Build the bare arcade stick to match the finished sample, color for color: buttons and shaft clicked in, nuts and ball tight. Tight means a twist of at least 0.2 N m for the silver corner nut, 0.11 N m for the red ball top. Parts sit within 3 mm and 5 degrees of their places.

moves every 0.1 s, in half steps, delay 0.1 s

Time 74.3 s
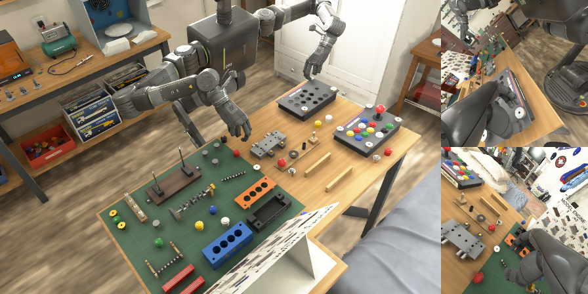C545 R498695457500600500575500434037t515521624i523573626m506573626r490540566l478539560e403664477 L586712570500600499575500566031t515477624i524430625m506430626r490460566l479461560e603666661

R548582471498470499500 L523470501500462500500
R543574475498470499500 L526470500500462500500
R535556480498470499500 L531466501500462500500
R523538487498472499500 L531468501500462500500
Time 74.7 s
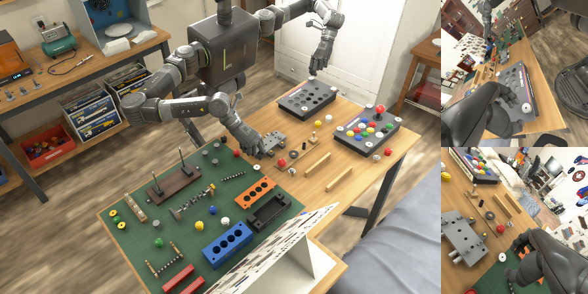C545 R508713451499600500588501452037t515521624i523573626m506573626r490540566l478539560e409670473 L590707570500600500554500584031t515477624i524430625m506430626r490460566l479461560e600665666

R512520493499480497500 L532468502500462500500
L534468503500462500500
R500500500 L534468503500462500500
L534468503500462500500
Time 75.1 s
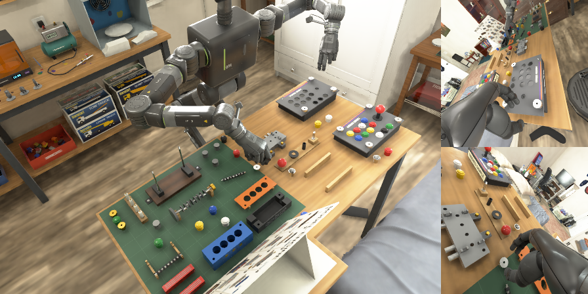C545 R512718449500600500594500465037t515521624i523573626m506573626r490540566l478539560e412672472 L597700570500600500530500596031t515477624i524430625m506430626r490460566l479461560e597664669

L535470501501462498500
L535470501501462498500
L535470501500462500500
L535472501500462500500
